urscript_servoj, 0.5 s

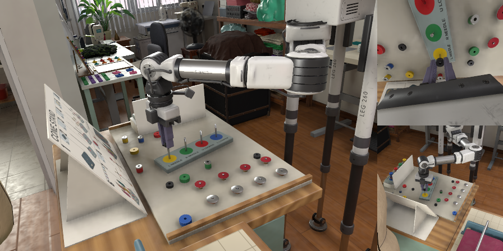R joints -45 97 87 100 82 92 121, 751 -44 87, 0 0 -100, -8 100 0, 19. Torso joints 627. Base. Camera 1040 666 501, -41 -80 -44, -86 50 -10
servoj([-0.7924, 1.6983, 1.5192, 1.7442, 1.4358, 1.6003, 2.1081])
rq_move(212)
set_torso([0.627])
set_base([0.000, 0.000, 0.0000])

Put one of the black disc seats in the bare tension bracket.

servoj([-0.7927, 1.6717, 1.5505, 1.7515, 1.4671, 1.5740, 2.1048])
rq_move(254)
